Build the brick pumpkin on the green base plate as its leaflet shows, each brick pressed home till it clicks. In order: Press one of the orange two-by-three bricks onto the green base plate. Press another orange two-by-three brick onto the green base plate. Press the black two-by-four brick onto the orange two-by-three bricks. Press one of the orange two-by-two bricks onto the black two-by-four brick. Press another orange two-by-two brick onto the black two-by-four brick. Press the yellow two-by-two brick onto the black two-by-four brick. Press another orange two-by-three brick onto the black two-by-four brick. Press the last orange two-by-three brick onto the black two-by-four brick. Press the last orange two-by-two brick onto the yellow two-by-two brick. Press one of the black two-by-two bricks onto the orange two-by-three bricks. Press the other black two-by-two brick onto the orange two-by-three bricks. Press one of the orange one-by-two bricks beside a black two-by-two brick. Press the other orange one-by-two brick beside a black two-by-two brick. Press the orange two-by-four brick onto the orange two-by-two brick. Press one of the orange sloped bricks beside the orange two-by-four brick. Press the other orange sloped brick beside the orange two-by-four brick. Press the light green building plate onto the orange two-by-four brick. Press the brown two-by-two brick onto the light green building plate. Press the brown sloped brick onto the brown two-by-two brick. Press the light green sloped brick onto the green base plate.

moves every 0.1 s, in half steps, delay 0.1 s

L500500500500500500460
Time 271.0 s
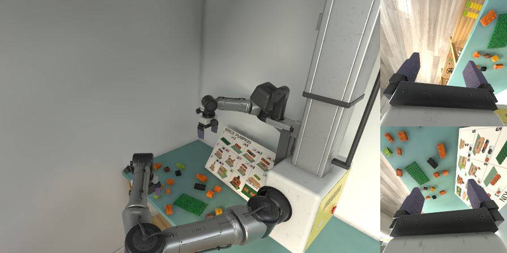C527 R525660544500600500574500567094e606626552 L457679435500600500574500567094e471646355

R494496497502500500500 L502502498500502500460
R487488493504500500500 L508506499500504500460
R472472481510498501500 L515514495500508500500
R455454467516496502500 L523520494500514500460
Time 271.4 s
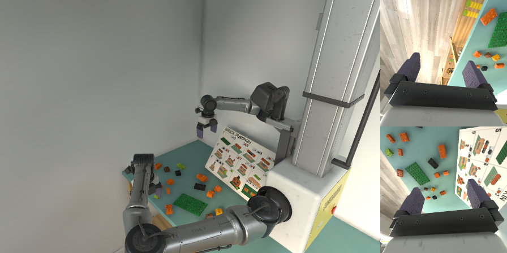C527 R524659543500600502574499567094e605626551 L458680435500600500575500566088e471646355

R440440454522496502500 L531526491500518500463
R433430445526496505500 L537530492500522500500
R432426437528496505500e433442421 L539534490500524500500
R434424431530496505500 L543538490500526500500
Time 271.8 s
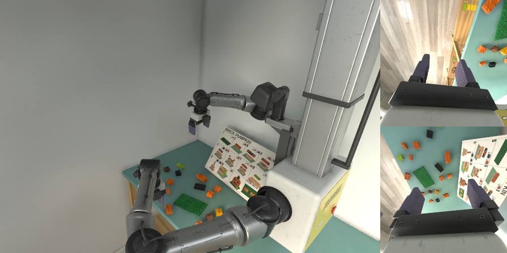C527 R511646533498598517572490568094e593618541 L465685433500600500584500555052e472647353

R439424426532496505500 L543538490500526500500
R445426420533498507500 L541536490500524500500
R453432421531498507500 L537532490500522498500
R459442428527498507500 L533528491500520498500
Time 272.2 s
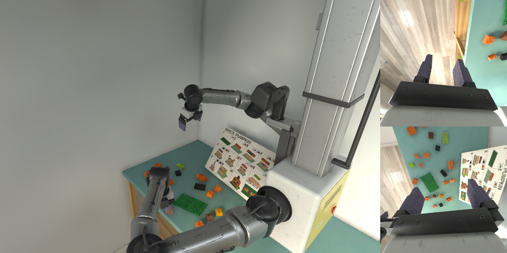C527 R499631518494592539572477566094e581607522 L473693431500600500592500539047e473649350

R469456443522498506500 L527522495500516500500
R482470460516500506500e487480448 L518514496500510500500
R490484481510500503500 L510508499500506500500
R497494492 L504504500
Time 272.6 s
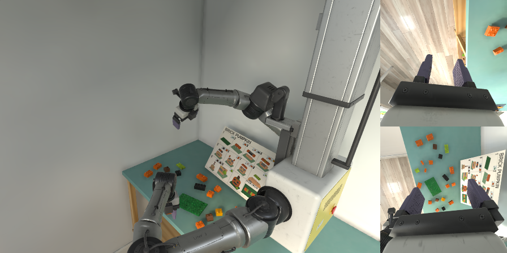C527 R494623507490585551572471563094e575602507 L478697430500600500595500530047e474651348

hold
hold
hold
R500498500 L500498500
R500492500e500492500 L500492500e500488500
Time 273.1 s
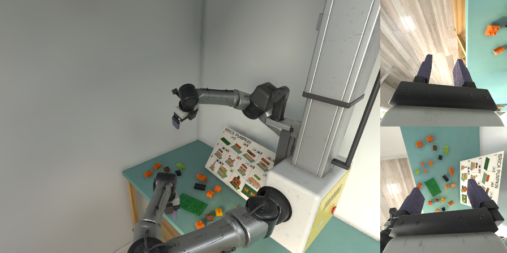C527 R493622507490585552572470562094e574601506 L478697430500600500596500529047e474651348

R500484500e500482502 L500484500e500480500
R500476500e500474502 L500476500e500472500
R498470500e500468502 L500470500e500468500
R500462500e500460500 L500460500e500460500
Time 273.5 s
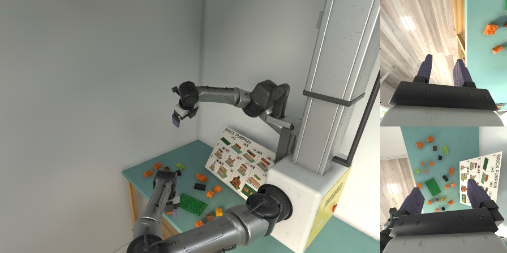C527 R493619507490585552572470563094e574598506 L478694430500600500596500529047e474648348

R500454500e500454498 L500454500e500456500
R500448502e500454496 L500448500e500454500
R500446500e498454496 L500446500e500454500
R500450500e500454498 L500450500e500454500
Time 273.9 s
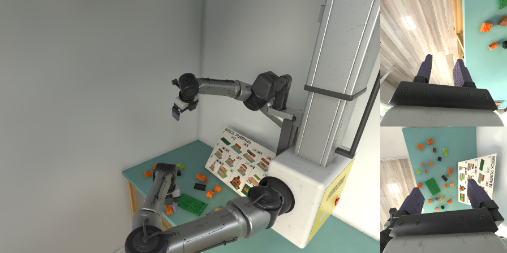C527 R493610507490585552572470563094e574589505 L479685430500600500596500529047e474639348

R500452500e500454498 L500454500e500454500
R500454500e500456498 L500454500e500456500
R500458500e500458500 L500458500e500458500
R500462500e500460502 L500462500e500460500
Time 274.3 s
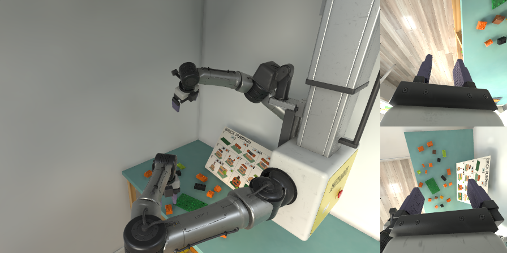C527 R493600507490585552572470563094e574580505 L478675430500600500596500529047e474630348

R500460500e500458502 L500460500e500458500
R500458500e500458502 L500458500e500456500
R500454500e500456500 L500454500e500456500
R500456500e500456500 L500456500e500456500
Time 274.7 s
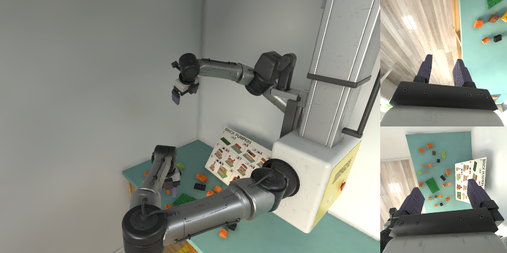C527 R493591507490585552572470563094e574571505 L478666430500600500596500529047e474621348

R500454500e500454498 L500454500e500456500
R500456500e500456500 L500456500e500456500
R500458500e500458500 L500458500e500456500
R500460500e500460500 L500460500e500458500
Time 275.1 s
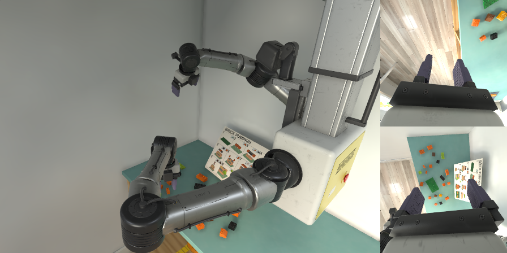C527 R493582507490585552572470563094e574562505 L478657430500600500596500529047e474612348

R500460500e500460500 L500460500e500460500
R500458500e500458500 L500458500e500460500
R500460500e500458502 L500458500e500458500
R500458500e500456500 L500456500e500458500
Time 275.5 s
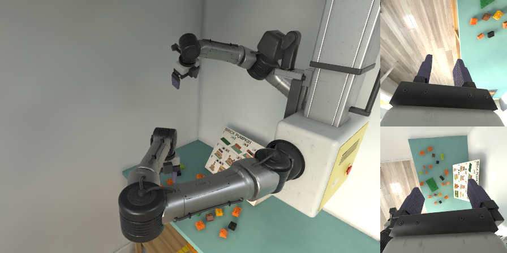C527 R494574507490585552572470563094e574554505 L478649430500600500596500529047e474603348

R500458500e500458500 L500458500e500458500
R500458500e500458500 L500460500e500458500
R500460500e500458500 L500460500e500458500
R500458500e500458500 L500458500e500458500
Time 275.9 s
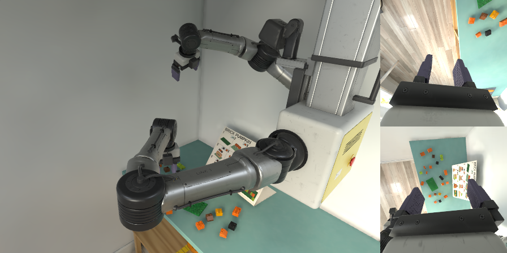C527 R493565507490585552572470563094e574545505 L478640430500600500596500529047e474595348

R500456500e500458500 L500458500e500458500
R500458500e500458500 L500458500e500458500
R500458500e500458500 L500458500e500458500
R500458500e500458500 L500458500e500458500
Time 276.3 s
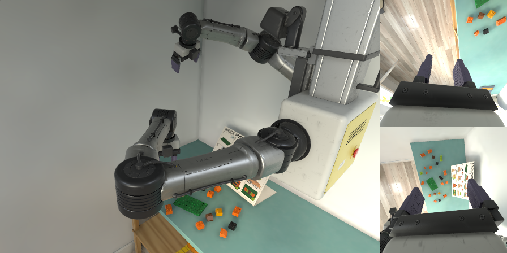C527 R493556507490585552572470563094e574537505 L478632430500600500596500529047e474586348

R500460500e500458500 L500460500e500458500
R498460500e500460500 L500460500e500458500
R500458500e500458502 L500458500e500458500
R500460500e500456504 L500460500e500456500
